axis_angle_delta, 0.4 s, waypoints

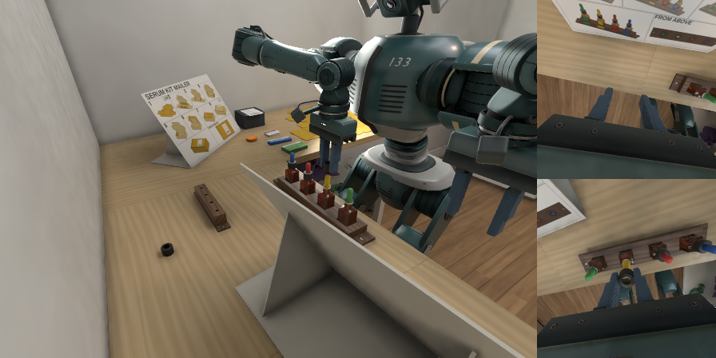R 295 44 148, 1 1 -100, -1 -100 -1, 25. L 292 362 194, 1 0 -100, 0 -100 0, 47. Base. Camera 708 501 454, -41 -77 -49, -87 49 -4

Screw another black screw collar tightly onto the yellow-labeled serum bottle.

right position: 0.2 0.0 -1.5; rotation: 0.00 0.00 1.00 8.7; gripper: 1.5
left position: 0.0 0.0 0.0
